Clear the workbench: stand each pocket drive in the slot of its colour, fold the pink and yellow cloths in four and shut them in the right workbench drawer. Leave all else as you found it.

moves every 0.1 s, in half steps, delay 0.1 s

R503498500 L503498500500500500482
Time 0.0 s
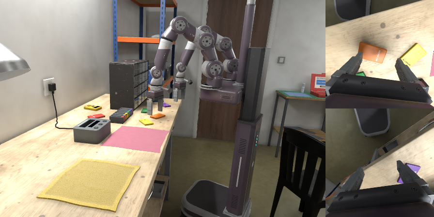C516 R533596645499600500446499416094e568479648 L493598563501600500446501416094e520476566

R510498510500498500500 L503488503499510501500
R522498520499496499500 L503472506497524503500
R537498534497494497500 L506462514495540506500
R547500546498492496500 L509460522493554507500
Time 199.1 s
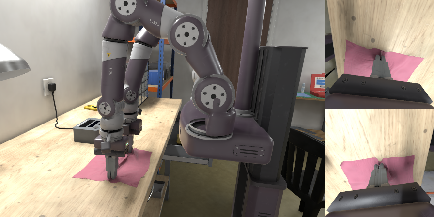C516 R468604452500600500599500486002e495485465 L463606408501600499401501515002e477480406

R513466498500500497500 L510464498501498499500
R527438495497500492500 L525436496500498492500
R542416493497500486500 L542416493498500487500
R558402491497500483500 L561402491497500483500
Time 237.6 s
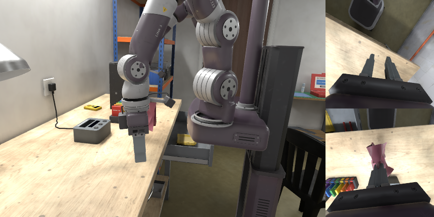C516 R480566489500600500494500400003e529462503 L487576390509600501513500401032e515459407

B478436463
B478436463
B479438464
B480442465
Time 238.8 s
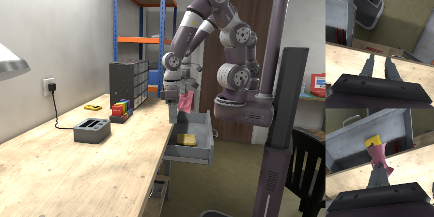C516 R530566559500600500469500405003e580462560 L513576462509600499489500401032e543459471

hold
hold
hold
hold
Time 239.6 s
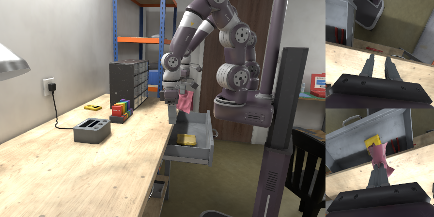C516 R529566559500600500469500405003e580462560 L512576461509600499489500401032e543459471

hold
hold
hold
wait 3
R523512516500496494500
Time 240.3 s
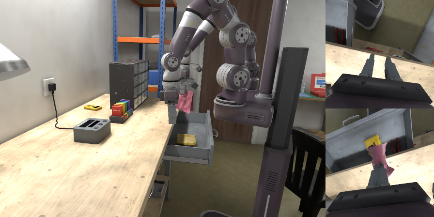C516 R529566559500600500469500405003e580462560 L512576461509600499489500401032e543459471

R544530532498492487500
R557550547498492485500
R560566556498494485500
R553578557495494490500
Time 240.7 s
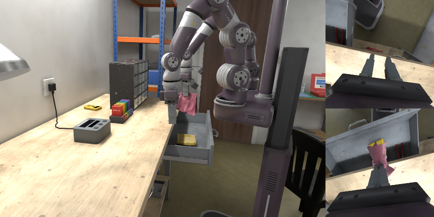C516 R536572565507600499474501404003e578464563 L512576461509600499489500401032e543459471

R543586556496494496500
R530592555499496501500
R519594556500494508500
R508598553503492517500
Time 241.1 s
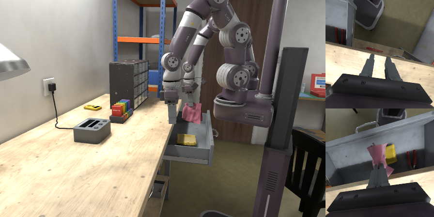C516 R545591577512599496477499403003e570473572 L512576461509600499489500401032e543459471

R499594548506490522500
R499572537502494518500
R504548528493498510500
R507540525487500505500
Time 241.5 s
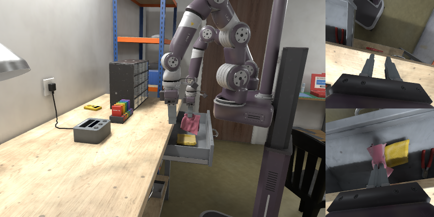C516 R545610587501600498483498401003e563486582 L512576462509600499489500401032e543459471

R507540525483500503500
R505538530483500503500
R507536534485500505500
R508536535485500505500
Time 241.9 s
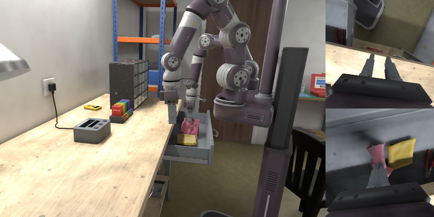C516 R546619593498599487483487402003e565496591 L512576462509600499489500401032e543459471

R510536536483500503500
R511534538485500502500
R510530539486500503500
R509528541486500503500
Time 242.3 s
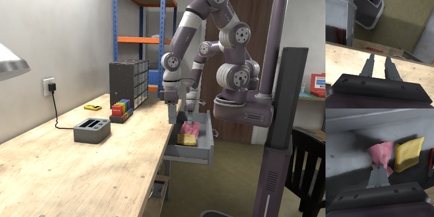C516 R548627601496597474484474405003e568506602 L512576462509600499489500401032e543459471

R509528541485500505500
R509528541483500503500
R509526544485500502500
R509524546487500502500
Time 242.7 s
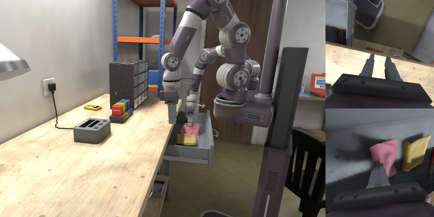C516 R549633610494593463485462409003e572517612 L512576462509600499489500401032e543459471

R509520546490500502500
R510516545493500502500
R510514542494500503500
R508510535
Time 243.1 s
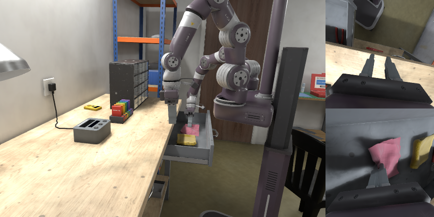C516 R551638620493589455486454412003e575527620 L512576462509600499489500401032e543459471

R505504527
R503500514
hold
hold
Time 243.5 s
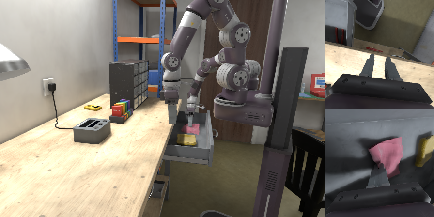C516 R552640626492588454486453413003e578531623 L512576462509600499489500401032e543459471

hold
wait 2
R497498497
hold
hold
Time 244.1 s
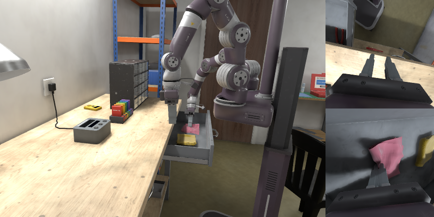C516 R552640626492588454486453413003e578531623 L512576462509600499489500401032e543459471

hold
R501498499500500500521
hold
hold
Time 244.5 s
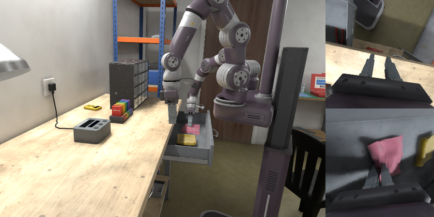C516 R552640626492588454486453413023e577531622 L512576462509600499489500401032e543459471

hold
R503488506
R505468515
R496456504503502500500
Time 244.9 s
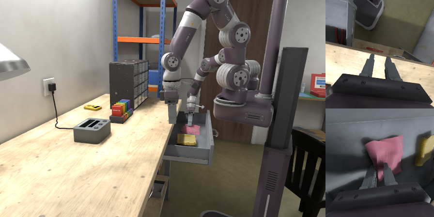C516 R552638627492588454486453413024e578530623 L512576462509600499489500401032e543459471

R479456475508502497500
R467474462513500495500
R465500462511500497500
R474522476507500498500
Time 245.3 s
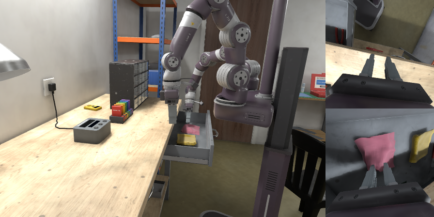C516 R547631623493592460484460410024e574520619 L512576462509600499489500401032e543459471

R490536490
R499534499
R503522500
R503502500
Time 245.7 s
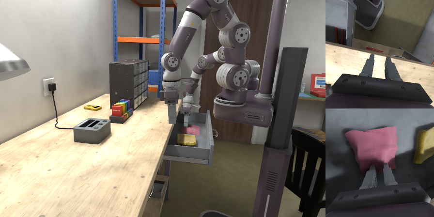C516 R544638621494592462484461409024e571525616 L512576462509600499489500401032e543459471

R501484499
R501462499
R501442499
R506428508507500498500
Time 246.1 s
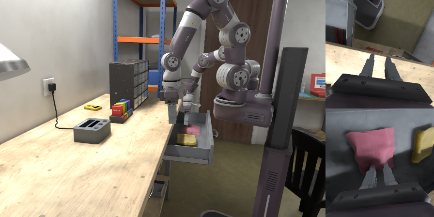C516 R544633620494592462484462409024e571523616 L512576462509600499489500401032e543459471

R516428523517500497500
R524432533524500495500
R528432537527500495500
R528432537528498493500
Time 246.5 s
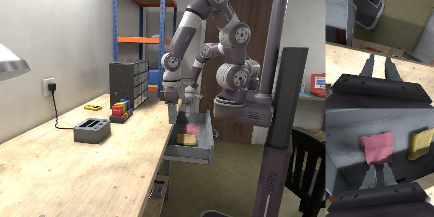C516 R548619626496597475483475405024e574507613 L512576462509600499489500401032e543459471

R528432537528498493500
R519446529523500496500
R510474515
R504494504
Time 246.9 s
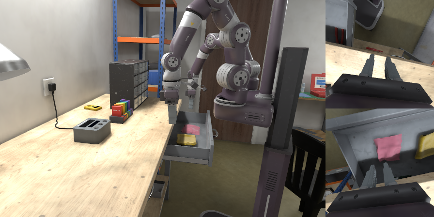C516 R552606632498600492483492402024e579493608 L512576462509600499489500401032e543459471

hold
hold
R506524467506498497510
R510552433511498497500
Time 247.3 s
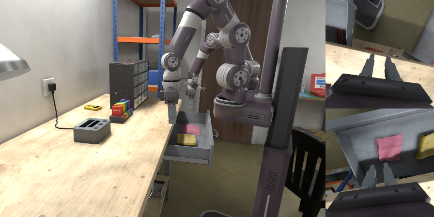C516 R553607632499600493483493402025e579492607 L512576462509600499489500401032e543459471

R512568413511498500500
R511574409508498500500
R510578419
R509580432
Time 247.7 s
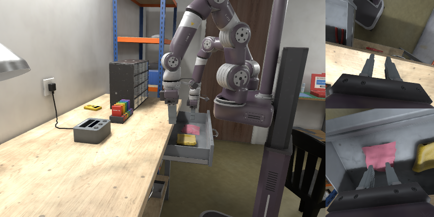C516 R555623614501600500484500401034e572498601 L512576461509600499489500401032e543459471

R507574454
R506564476
R505548491
R503536497
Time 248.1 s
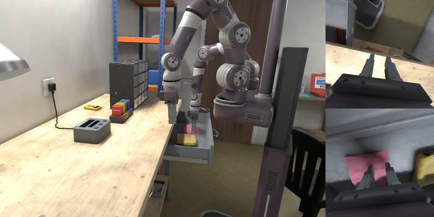C516 R556638606501600500484500401034e566511599 L512576462509600499489500401032e543459471

R501524499
R501516499
R501508501
R503506500
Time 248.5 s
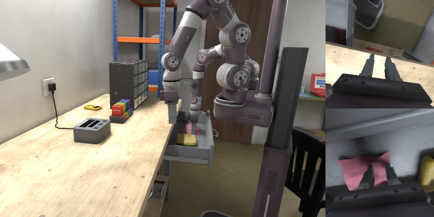C516 R556642606501600500484500401034e565517599 L512576461509600499489500401032e543459471

hold
hold
R503506500500500500490
R503506500500500500490
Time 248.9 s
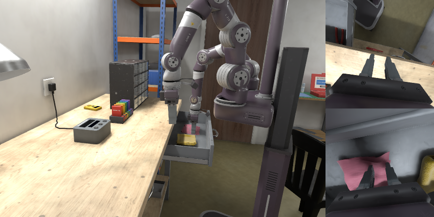C516 R556642606500600500484501401033e565517599 L512576461509600499489500401032e543459471

R503506500499500499490
R503506497499500499490
R503506497499500499490
R504506498499500499493
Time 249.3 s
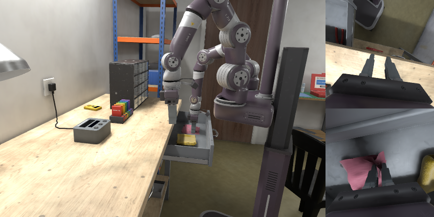C516 R556642606500600501484501401014e566517599 L512576461509600499489500401032e543459471

R503506500500500500493
hold
R504506498
hold
